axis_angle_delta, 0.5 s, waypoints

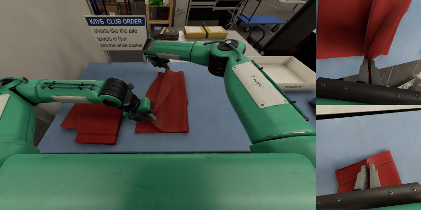R 773 -66 74, 32 -52 -80, -20 -86 48, 7. L 348 25 109, 0 -53 -85, 0 -85 53, 4. Base. Head 0 55. Camera 128 0 533, 57 0 -82, 0 -100 0

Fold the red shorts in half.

right position: 0.0 2.4 -2.6; rotation: -0.94 -0.03 -0.34 8.7; gripper: 0.7
left position: 0.0 3.7 -5.0; rotation: -1.00 -0.05 0.00 8.6; gripper: 0.0
base: 0.0 0.0 0.0
